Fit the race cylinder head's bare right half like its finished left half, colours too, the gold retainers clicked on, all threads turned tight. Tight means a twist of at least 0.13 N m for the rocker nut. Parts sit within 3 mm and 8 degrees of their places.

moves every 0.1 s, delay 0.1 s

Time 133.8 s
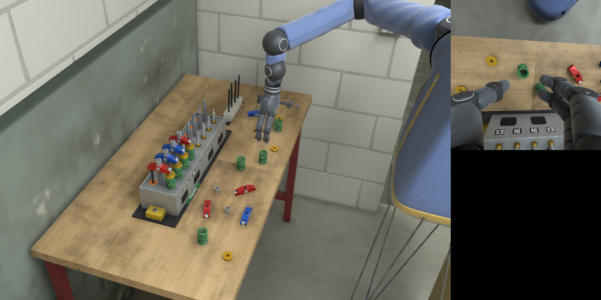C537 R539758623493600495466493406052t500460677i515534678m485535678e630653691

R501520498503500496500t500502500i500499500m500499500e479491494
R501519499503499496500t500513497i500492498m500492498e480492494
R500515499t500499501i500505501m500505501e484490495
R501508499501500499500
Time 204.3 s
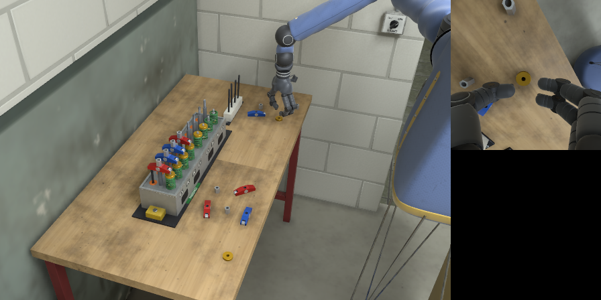C537 R563781701500600500553500415035t500471659i515529660m485528660e654635697

R501521502
R500521502
R501517500
R501511499
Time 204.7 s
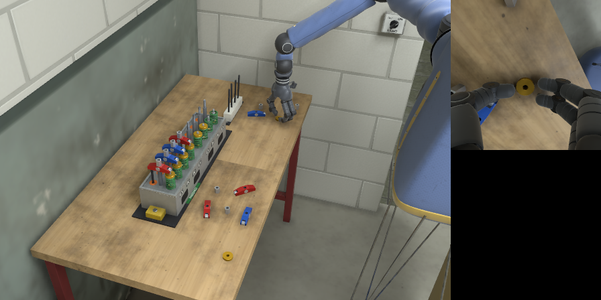C537 R563790703500600500554500416035t500471659i515529660m485528660e652638697

hold
R501501499
Rt500505500i500496500m500496500
Ri500496501
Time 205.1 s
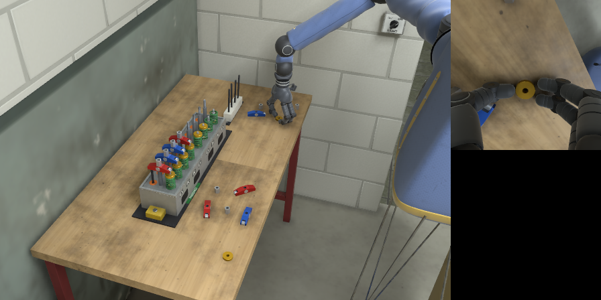C537 R563792703500600500554500416035t500471658i515528659m485528660e651640696

Ri500496501m500496501
Ri500496501m500496501
Rt500502501i500496501m500496501
Rt500497501i500499501m500495501
Rt500499500m500500499
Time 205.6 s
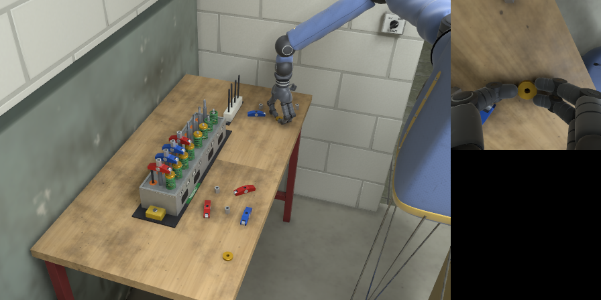C537 R563792703500600500554500416025t500475658i515523660m485523660e651640696

Rt500502498i500499499m500499499
Rt500505498i500497499m500498499
Rt500505498i500497499m500497499
Rt500505498i500496499m500496499
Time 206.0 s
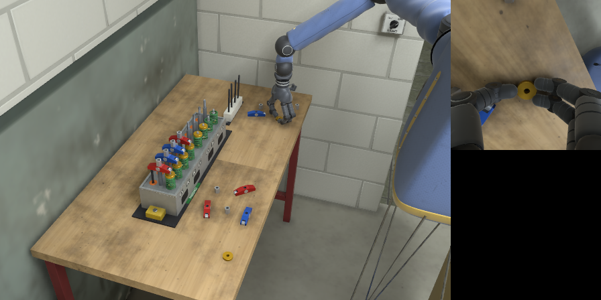C537 R563792703500600500554500416024t500475657i515523659m485522659e651640696

Rt500505499
hold
hold
R499491498
R496481495
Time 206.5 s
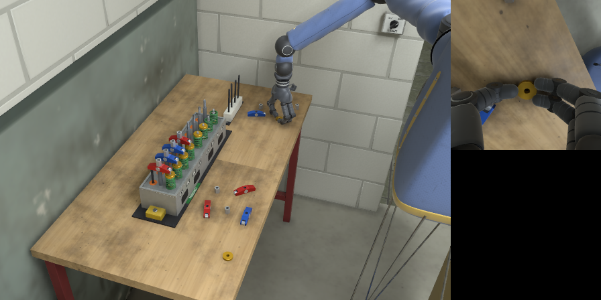C537 R563792703500600500554500416023t500476658i515523659m485522659e651640696

R486471487t500504499
R475465479t500503499i500496499m500496499
R469464475
R467464474
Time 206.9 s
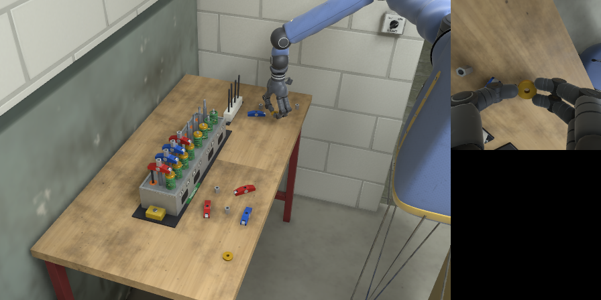C537 R555780697499600500554501416023t500476658i515523660m485522660e650637696

R466465474t500504498
R466467474t500503499
R466468473
R466467472e467488491
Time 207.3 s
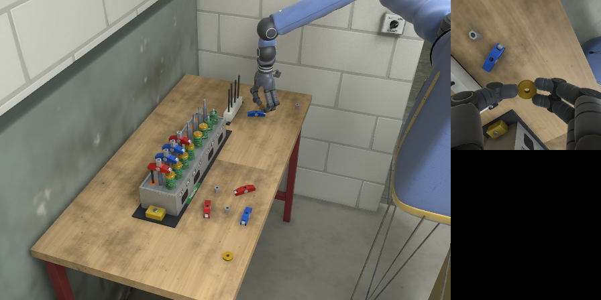C537 R540766686499600500554501416023t500476658i515522660m485522660e640632695

R465468472e465486490
R465469472
R464470472
R465473471500500499500
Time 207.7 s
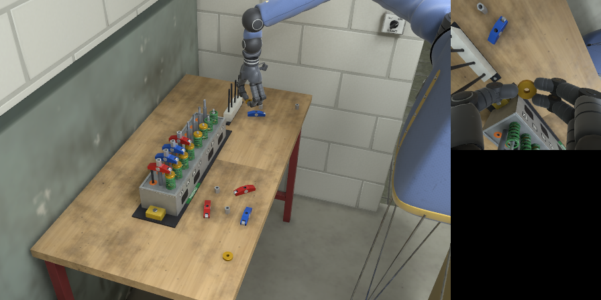C537 R526754676499600500554501416023t500476658i515522660m485522660e626625691

R463472471
R462474470e461489482
R461476469e460490480
R461479469e459493478
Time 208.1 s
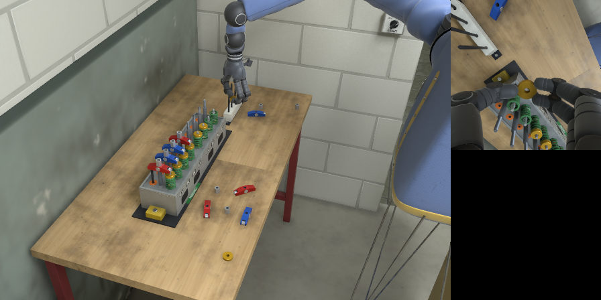C537 R508742663500600500554500416023t500476658i515522660m485522660e610621685

R460486468e458495476
R460495469e456491472
R465511472e458498472
R474524479e467511478
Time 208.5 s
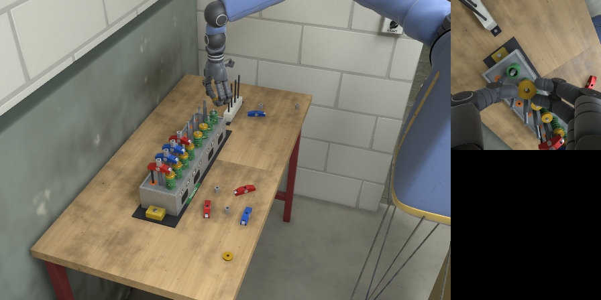C537 R490738650500600500554500416023t500476658i515522660m485521660e592616675

R487528487t500504498m500496498
R496521495t500505498i500495498m500495498
R501511499
Rt500503499i500497499m500497499
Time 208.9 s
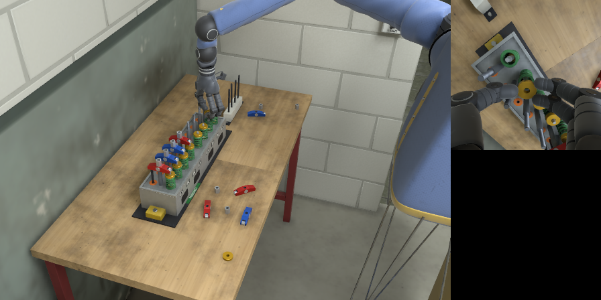C537 R484749646501600500554500416023t500476658i515522660m485521660e582621669

hold
hold
R501502500
R501505501
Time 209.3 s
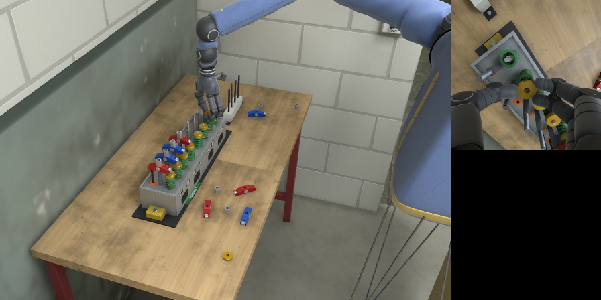C537 R484749646500600500554500416023t500476658i515522660m485521660e582621669

R501506500
R501505499
R501503498
hold
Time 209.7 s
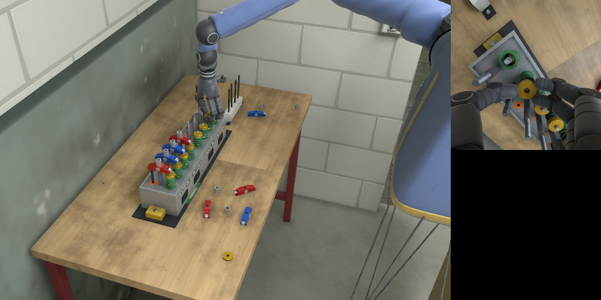C537 R484752646500600500554500416023t500476658i515522660m485521660e582623669

hold
hold
R501501499
R501505499t500502499
R501505499
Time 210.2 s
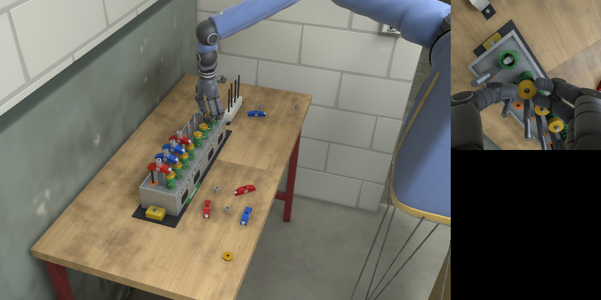C537 R484753646500600500554500416023t500476658i515522660m485521660e582624669

R500503499i500498499m500498499
R500501498t500501500i500499500m500499500
Rt500499500i500501500m500501500
Rt500498500i500502500m500502500
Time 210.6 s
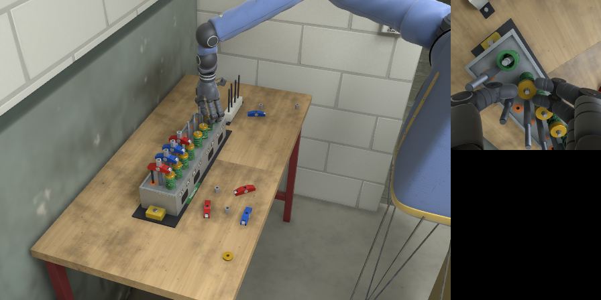C537 R484755646500600500554500416024t500475658i515522660m485521660e582625668

Rt500497500i500504500m500504500
R501499499t500497500
Rt500498500i500502500m500503500
hold
hold
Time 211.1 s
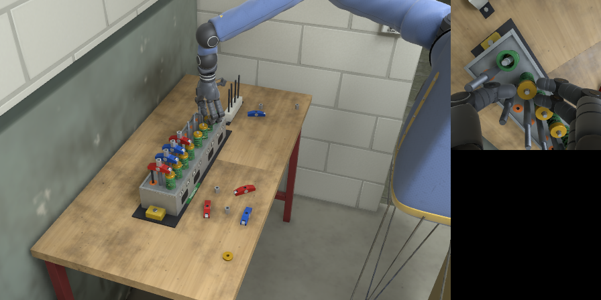C537 R484755646500600500554500416031t500472658i515526660m485525660e582625668

R501496498
R501495499t500506500i500496500m500495500
R501496499t500507500i500495500
Ri500495500m500495500
Rt500498500i500495500m500495500
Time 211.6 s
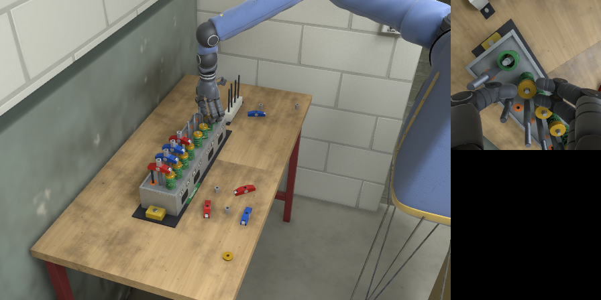C537 R484755646500600500554500416027t500474659i515525660m485524660e582625669

Rt500498499i500500499m500499499
Rt500507496i500494497m500493497
Rt500517491i500488494m500487493
Rt500522488i500482491m500482490
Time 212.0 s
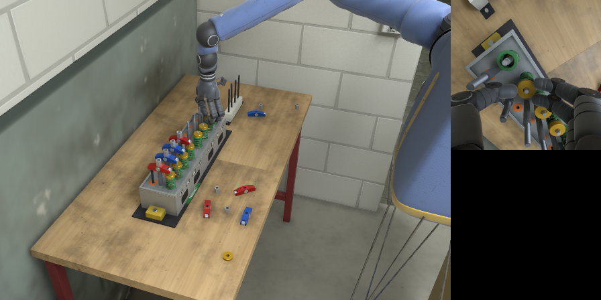C537 R484754646500600500554500416024t500475658i515521660m485521660e582625669

Rt500521488
R501502499t500518490i500484492m500483491
R501507499t500519488i500484491m500482490
R501510499t500520488i500484491m500481490
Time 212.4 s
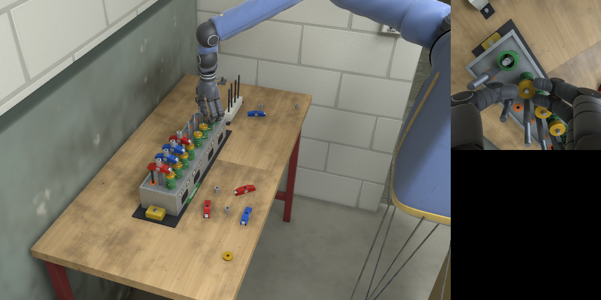C537 R484754646500600500554500416022t500477658i515520660m485521660e582625669

R501514499t500521488
R501516499
R500516499
hold
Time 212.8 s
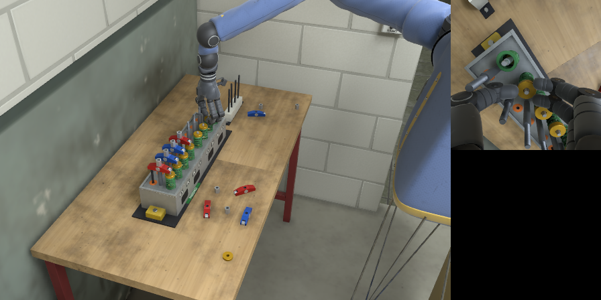C537 R484755646499600500554500416022t500477657i515521658m485522659e582626668

hold
R501510498
R501504498
R501500498
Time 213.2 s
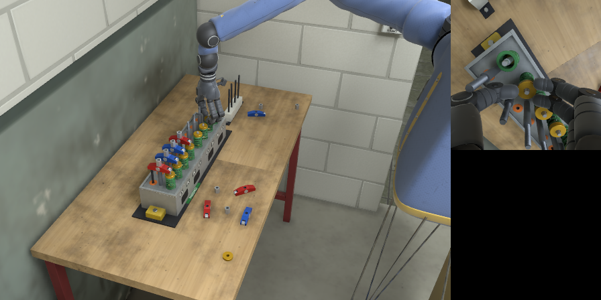C537 R484755646500600500554500416022t500477657i515521658m485522659e581626668

R501497498e500498500
R501496498e499497499
R500496498
R500496498
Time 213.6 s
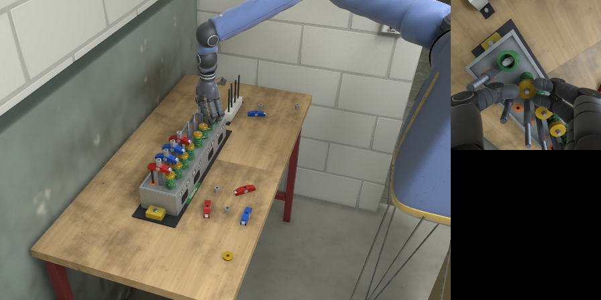C537 R484755646500600500554500416022t500478658i515521659m485522660e582624668

hold
R500496498
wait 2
R500497498
R500498498t500515491i500487493m500485492
Rt500505497i500495498m500495498
Rt500499500i500501500m500501500
Rt500498500i500502500m500502500
Rt500496500i500504500m500504500
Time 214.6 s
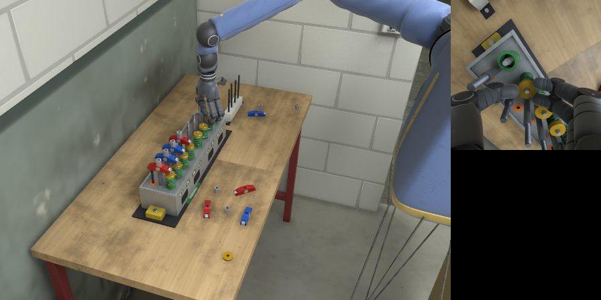C537 R484754646500600500554500416022t500477658i515521660m485522661e582624668

R501499498m500503500
Rt500497500
Rt500499500
R501497499t500497500i500504500m500503499
R501488499
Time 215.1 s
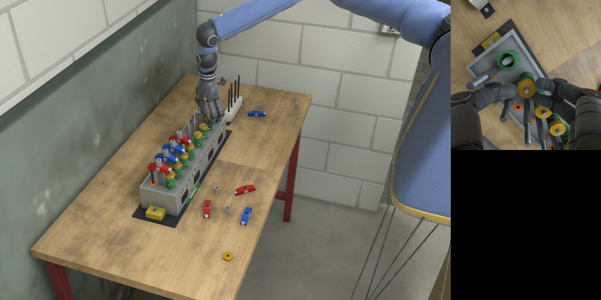C537 R484755646500600500554500416029t500473658i515525660m485526661e582624668

R501477497i500503500
R502466490m500501500
R504463480
R505473464e497488496
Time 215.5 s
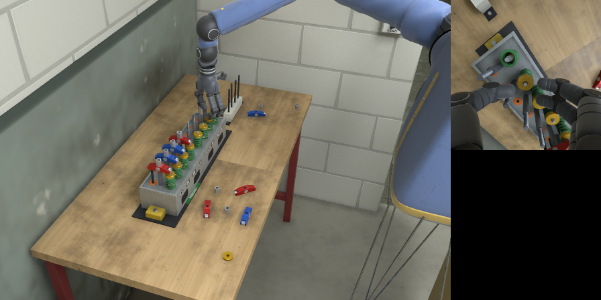C537 R484746645500600500554500416035t500471658i515528660m485528660e583620669

R508490450e489496491
R508502445e486502489
R508507444e484507488
R508509445e483509487
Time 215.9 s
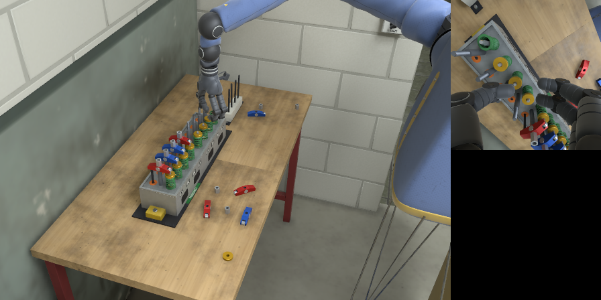C537 R486740629499600501554501416035t500470658i515528660m485528660e580616666

R508509445
R509512445
R508512445
R508512446e478512479
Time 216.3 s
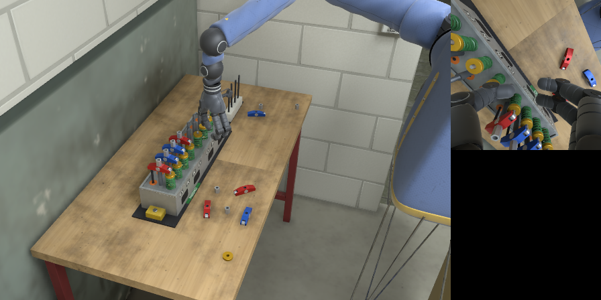C537 R489745602500600501554501416035t500470658i515528660m485528660e572620660

R508513445e477512477
R508514445e477515476
R508514447e478515476
R509516446e478516475
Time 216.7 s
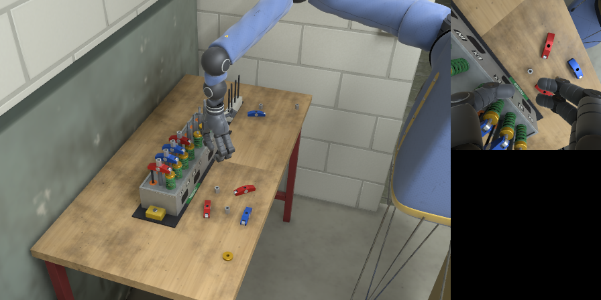C537 R492751579500600501554501416035t500470658i515528660m485528660e562624650

R508515446e478517473
R508516447e478518471
R508517446e477520468
R508516446e479518466
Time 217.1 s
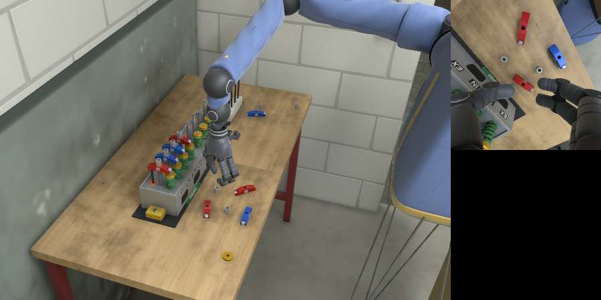C537 R495758559500600500554500416035t500470658i515528660m485528660e552631637

R509517446e480520465
R507516447e482519465
R509519446e481521460
R508517448e483518460
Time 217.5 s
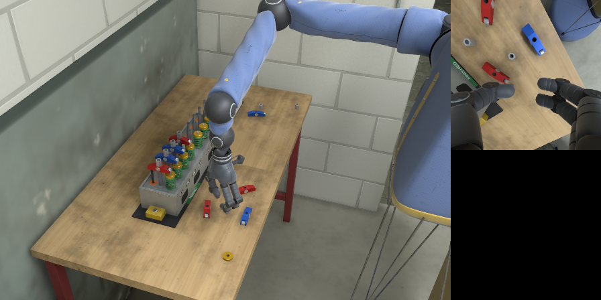C537 R497766536500600500554501416035t500470658i515528660m485528660e542639621

R508518448
R507519450
R508519452
R506515463500500500500
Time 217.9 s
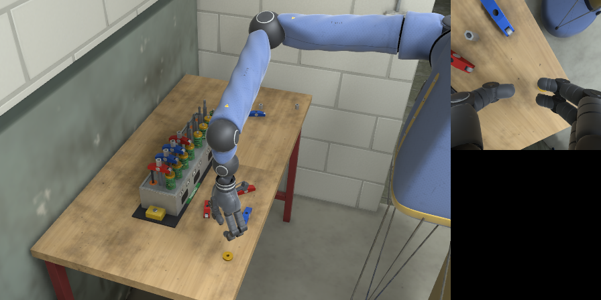C537 R500775511500600500554500416035t500470658i515528660m485528660e535647603

R504511475
R502506488
R501501496
hold
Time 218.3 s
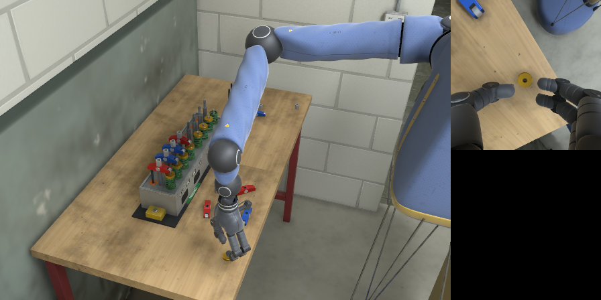C537 R502781499500600501554501416035t500470658i515528660m485528660e532653593

hold
hold
hold
R500499499
R500500500
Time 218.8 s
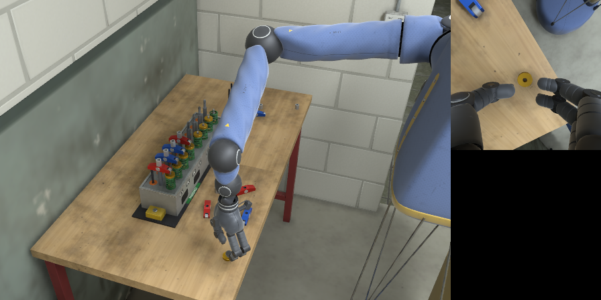C537 R502781499500600500554500416035t500470658i515528660m485528660e532653593

hold
R500499499
hold
hold
R501507499
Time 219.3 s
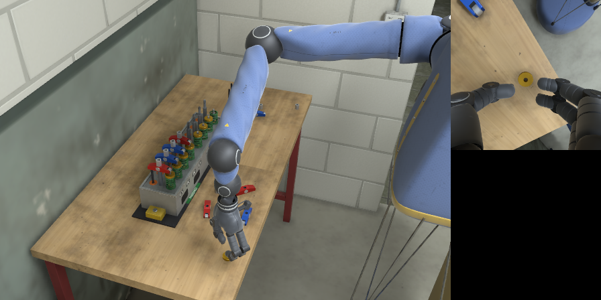C537 R502781499500600500554500416035t500470658i515528660m485528660e532653593

R501514500
R502521500e502513498
R502522500e502513498
R501518499e502513498
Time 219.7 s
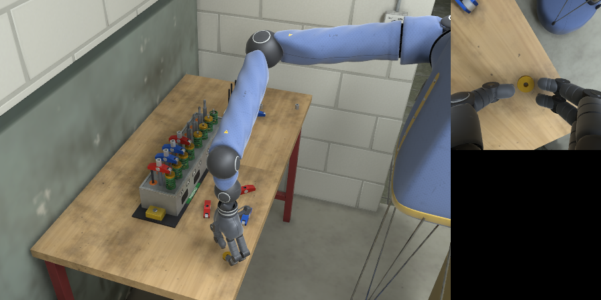C537 R502788500500600500554500416035t500470658i515528660m485528660e533656592

R500512499e502510500
R501506499e501506499
Re500502499
R501501499t500505501i500496501m500496501
